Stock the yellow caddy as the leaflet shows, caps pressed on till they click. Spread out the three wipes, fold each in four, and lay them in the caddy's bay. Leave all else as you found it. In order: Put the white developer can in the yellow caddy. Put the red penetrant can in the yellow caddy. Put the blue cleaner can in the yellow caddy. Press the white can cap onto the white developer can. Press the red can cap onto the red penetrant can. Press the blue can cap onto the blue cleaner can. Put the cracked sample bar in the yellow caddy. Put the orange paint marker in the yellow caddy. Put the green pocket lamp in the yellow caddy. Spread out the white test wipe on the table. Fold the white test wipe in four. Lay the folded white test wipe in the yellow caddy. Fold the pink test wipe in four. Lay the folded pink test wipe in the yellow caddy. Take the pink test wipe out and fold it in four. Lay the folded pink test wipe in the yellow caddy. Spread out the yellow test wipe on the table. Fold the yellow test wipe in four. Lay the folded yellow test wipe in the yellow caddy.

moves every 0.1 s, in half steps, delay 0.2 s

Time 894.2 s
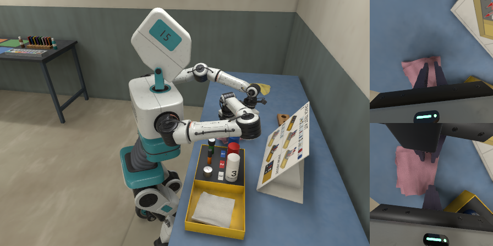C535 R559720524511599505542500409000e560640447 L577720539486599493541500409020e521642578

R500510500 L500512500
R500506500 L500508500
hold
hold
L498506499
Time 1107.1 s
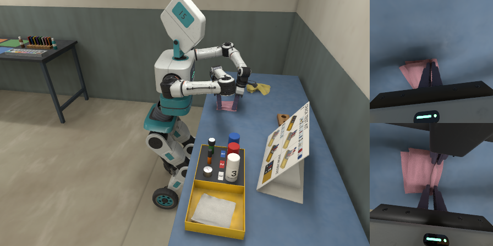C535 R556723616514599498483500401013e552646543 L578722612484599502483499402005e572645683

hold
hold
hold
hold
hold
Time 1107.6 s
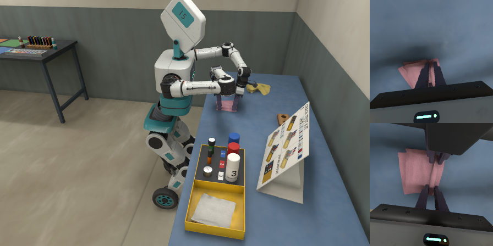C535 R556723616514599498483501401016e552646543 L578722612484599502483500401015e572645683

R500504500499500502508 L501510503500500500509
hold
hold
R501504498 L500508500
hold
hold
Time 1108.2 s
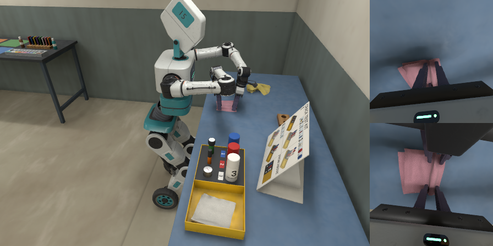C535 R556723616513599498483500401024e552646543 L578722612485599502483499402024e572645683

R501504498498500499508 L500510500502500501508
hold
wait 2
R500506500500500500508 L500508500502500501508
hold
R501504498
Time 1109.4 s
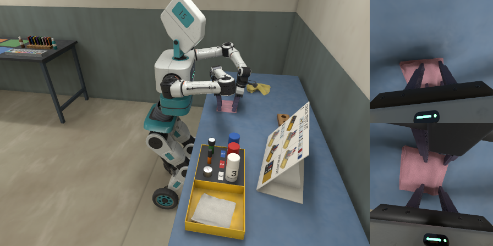C535 R556723616514599498483500401047e552646543 L578722612485599502483500401048e572645683

R501504498500500500509 L500508500502500501508
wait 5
R498504499 L499510502
hold
hold
R500500500 L500504500
R500494500 L500498500
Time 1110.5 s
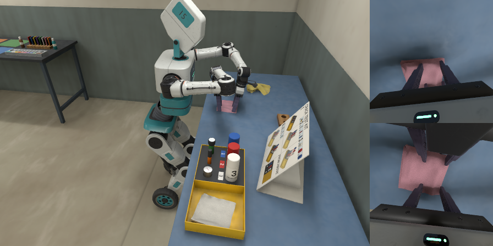C535 R556723616514599498483501401056e552646543 L578722612485599502483500401056e572645683

R500484500 L500490500
R502480501500502500492 L500484500500502500490
R505484503500510500500 L501484498500510500490
R508492507500514500500 L501492498500514500492
R508502507500514500500 L502502497500514500500
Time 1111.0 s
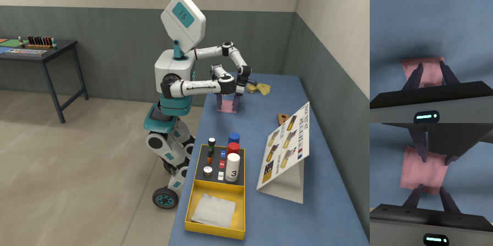C535 R557719616513599498480500402051e552644543 L579719612485599503480500402056e572644683

R504508505500510500500 L502508497500510500500
R503510502 L501510498
R502510501 L502510501
R500510500 L502510501
R498510499 L500510500
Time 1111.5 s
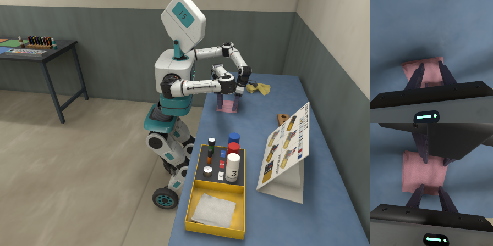C535 R558721617513599497473500404048e553645545 L579721611485599504473500404048e572645681

R498512499 L500510500
R500512500 L500510500
hold
hold
R501506503500500500490 L500508504502500501491
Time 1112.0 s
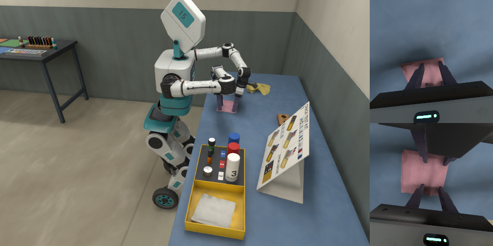C535 R558723617513599497473500404048e553646545 L579722611485599504473499404048e572645681

R503506506500500500490 L500508507502500501490
R504506509500500500490 L502508508502500501490
R502506508 L503506511
R502506508499500502490 L503506511503500499490
R504506509500500500490 L503506511503500499490
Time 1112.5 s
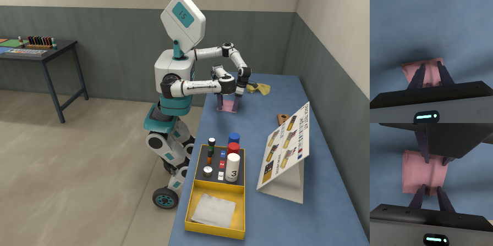C535 R558723619514599496473500404039e553646547 L579722612485599503473499404038e572646683

R504506509500500500490 L502506513502500501490
R502506508 L502506513502500501490
R501506510 L503508511502500501490
R502506508500500500490 L503506511502500501490
R502506508500500500490 L501508510502500501490
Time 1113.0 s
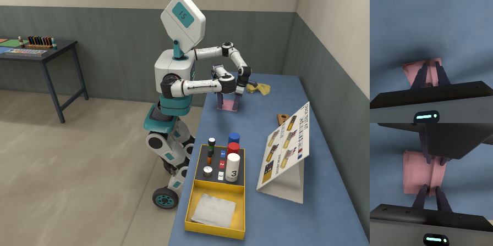C535 R559723621513599496473500404029e554646549 L580722615485599503473499404021e572646685

R503506506500500500490 L502508508503500499491
L500506507503500499491
R499506502500500500497 L501506505502500501491
L501508503502500501495
R500506500 L502508501502500501495
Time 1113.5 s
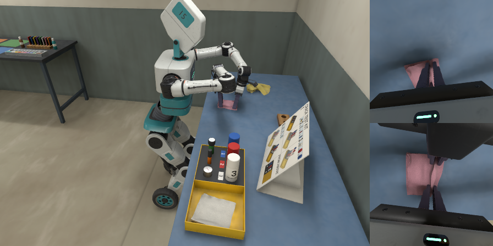C535 R559723622514599496472500404007e554646550 L580722616485599504472500404010e572645686

hold
hold
hold
L499508502500500500490
hold
hold
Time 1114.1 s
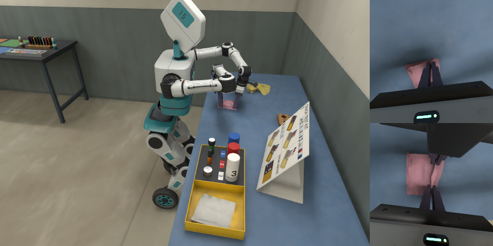C535 R559723622514599496472500404007e554646550 L580722616485599504472500404005e572646686

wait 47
R499502502 L501504503
R499498502 L501500503
R501492503 L501494503
R500484504 L502486504
R501476505 L501476505
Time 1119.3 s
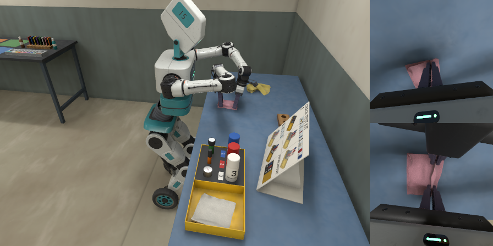C535 R559722623514599496473500404006e554646551 L580721617485599504472500404005e572645686

R503470506 L500470507
R502466508 L502468508
R502466508 L502468508
R504466509 L504466509
R504464509 L504464509
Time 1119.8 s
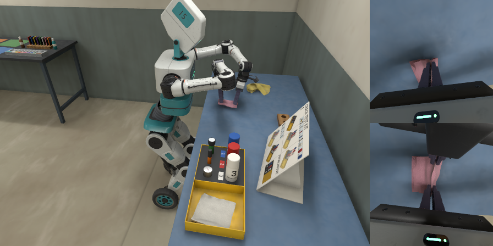C535 R560713625514599496473500404006e553642552 L581714619485599504472500404005e571641688

R503462511 L504462509
R502460508 L502460508
R502458508 L502458508
R500458507 L502456508
R503462506 L500460507
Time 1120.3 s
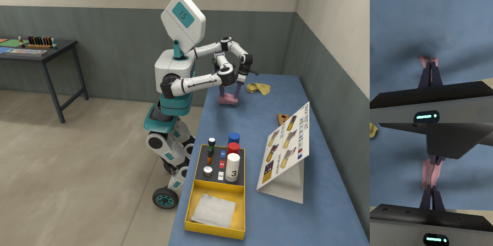C535 R560703627513599496473500404006e552636554 L582703621485599504472500404005e570637690

R501468505 L501468505e493478500
R502478504 L502480504
R501488503 L501488503
hold
hold
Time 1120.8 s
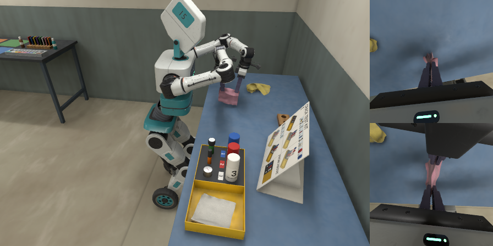C535 R561695628513599496473500404006e551633556 L582695622485599504472500404005e568632691

R500500500
hold
hold
hold
hold
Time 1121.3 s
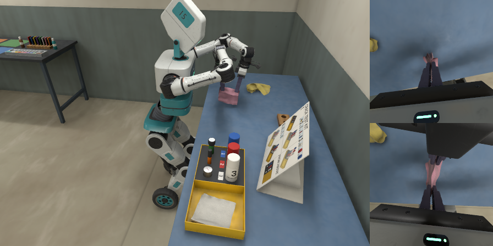C535 R561695628513599496473500404006e551633556 L582695623485599504472500404005e568632691

hold
hold
hold
hold
hold
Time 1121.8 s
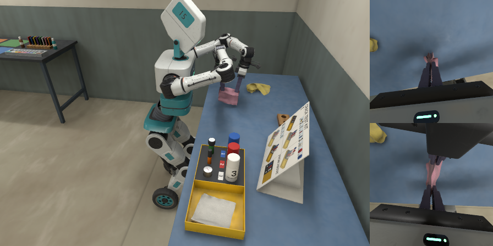C535 R561695628514599496473500404006e551633556 L582695622485599504472500404005e568632691

hold
hold
hold
hold
hold
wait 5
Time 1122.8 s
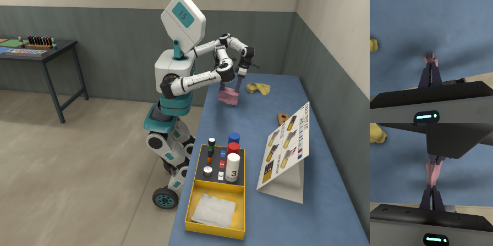C535 R561695628514599496473500404006e551633556 L582695622485599504472500404005e568632691

hold
hold
hold
hold
hold
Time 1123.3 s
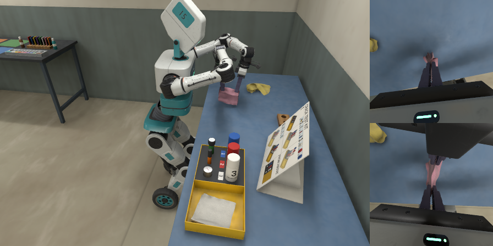C535 R561695628514599496473500404006e551633556 L582695622485599504472500404005e568632691

hold
hold
hold
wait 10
R503496495500496500500 L504494498500496500500
R507488488500490500500 L507488495500490500500
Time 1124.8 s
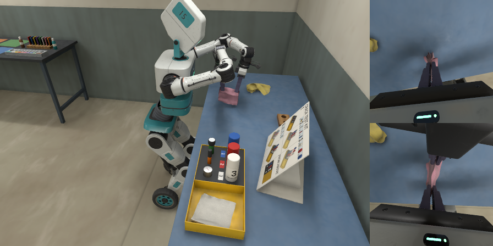C535 R561695628514599496473500404006e551633556 L582695622485599504472500404005e568632691

R512480479500482500500 L513482494500482500500
R516476472500476500500 L517476491500476500500
R519472467500472500500 L520470489500472500500
R522468466500470500500 L523468488501470498500
R523468465499468502500 L523468488501468498500
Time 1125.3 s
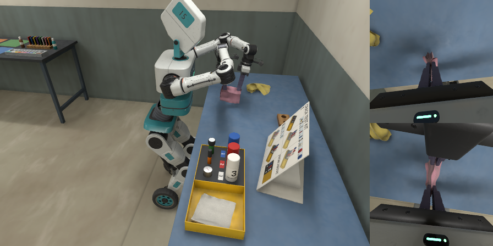C535 R564689622514599499491500400006e550633549 L586689620484599501490500400005e568630689

R523468465499468502500 L522468490500468500500
R523470465500470500500 L522470490500468500500
R527472465498470499500 L523474488500468500500
R532478465498468499500 L526478487500468500500
R535480467500468500500e492502474 L527480490500468500500
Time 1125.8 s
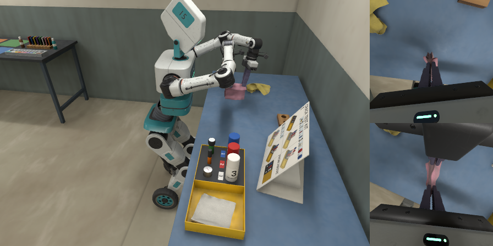C535 R571681613513599503521500402006e548633539 L592681617484599497521500402005e567626684

R534482469500468500500e491498476 L525480489501468498500
R534482469498468499500e489490480 L525482489501470498500
R535482467498470499500e486486480 L524484491500470500500
R536482470500470500500e488492484 L524484491500468500500
R532484473501472498500 L522484490500472500500
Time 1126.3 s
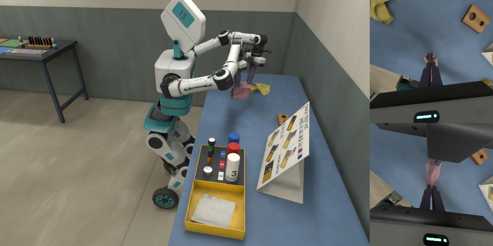C535 R581676604512599507549500413006e545632533 L599676614486599493549500413005e566624679

R525488477499476497500 L519486491498478499500
R516492484498484499500 L515490495499484497500
R510494492500492500500 L508494498501490498500
R505498496500496500500 L503498499
hold
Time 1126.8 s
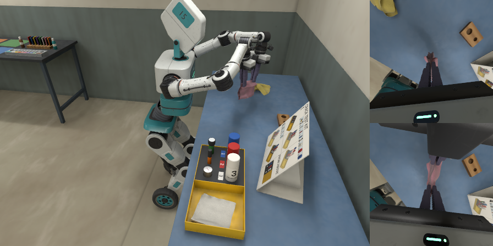C535 R587672599511599509565500424006e545632531 L604672613488599490565500424005e565623676

hold
hold
hold
B500500498
B500500494
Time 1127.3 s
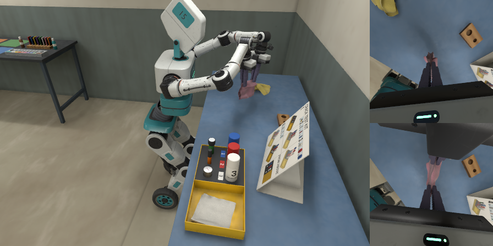C535 R587673598511599509565500424006e545632531 L604672613488599490565500424005e565623676

B500500488
B500500482
B500500476
L499500497 B500500469
B500500463
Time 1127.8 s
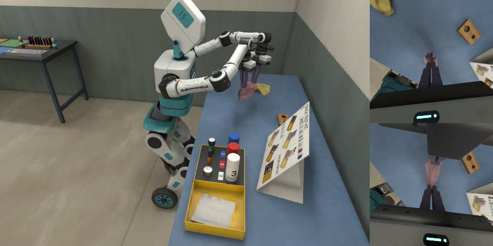C535 R586673592511599508561500421006e539632528 L603672606488599491560500420005e568623671

R499500497 B500500458
B500500453
B500500447
B500500442
B500500438
